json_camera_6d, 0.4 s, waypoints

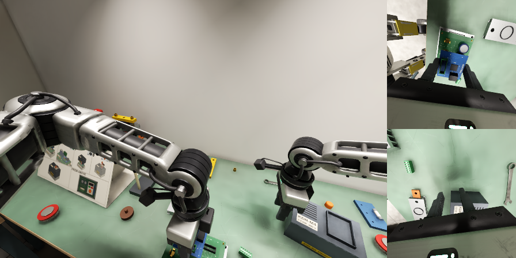R 255 236 443, 0 87 50, 35 -46 81, 37. L -7 251 348, -1 87 50, 35 -46 81, 57. Base. Camera 525, 0 -87 -50
{"right": {"position": [0.255, 0.236, 0.443], "rotation": [-0.937, -0.173, 0.303, 0.349, -0.465, 0.813], "gripper": 0.037}, "left": {"position": [-0.007, 0.251, 0.348], "rotation": [-0.937, -0.181, 0.299, 0.350, -0.463, 0.814], "gripper": 0.057}, "base": [0.000, 0.000, 0.000]}

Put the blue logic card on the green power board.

{"right": {"position": [0.255, 0.235, 0.443], "rotation": [-0.937, -0.174, 0.303, 0.349, -0.465, 0.813], "gripper": 0.037}, "left": {"position": [0.033, 0.281, 0.351], "rotation": [-0.937, -0.174, 0.303, 0.350, -0.466, 0.812], "gripper": 0.048}, "base": [0.000, 0.000, 0.000]}
